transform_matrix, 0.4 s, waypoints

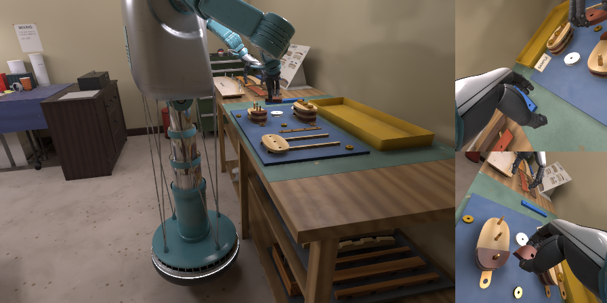R 376 -144 979, 0 0 -100, 71 70 0, 33, tips 14 23 124, 21 70 125, 4 73 125. L 428 134 1000, 0 0 -100, -85 53 0, 64, tips 15 -7 125, 21 -86 126, 4 -86 125. Base. Camera -218 -1164 1266, 32 85 -41, 93 -37 -5
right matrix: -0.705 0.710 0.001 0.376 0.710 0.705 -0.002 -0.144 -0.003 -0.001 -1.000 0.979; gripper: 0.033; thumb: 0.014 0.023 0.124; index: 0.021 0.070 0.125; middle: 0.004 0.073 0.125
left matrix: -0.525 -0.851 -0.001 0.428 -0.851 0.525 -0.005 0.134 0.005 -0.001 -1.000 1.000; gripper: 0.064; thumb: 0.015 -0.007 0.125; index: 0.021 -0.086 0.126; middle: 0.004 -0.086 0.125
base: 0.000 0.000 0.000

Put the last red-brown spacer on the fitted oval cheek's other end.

right matrix: -0.960 0.279 -0.002 0.346 0.279 0.960 0.004 -0.051 0.003 0.003 -1.000 0.977; gripper: 0.019; thumb: 0.014 0.034 0.122; index: 0.020 0.064 0.124; middle: 0.004 0.068 0.124
left matrix: -0.525 -0.851 -0.002 0.428 -0.851 0.525 -0.006 0.134 0.006 -0.002 -1.000 1.000; gripper: 0.065; thumb: 0.015 -0.006 0.125; index: 0.021 -0.087 0.126
base: 0.000 0.000 -0.001
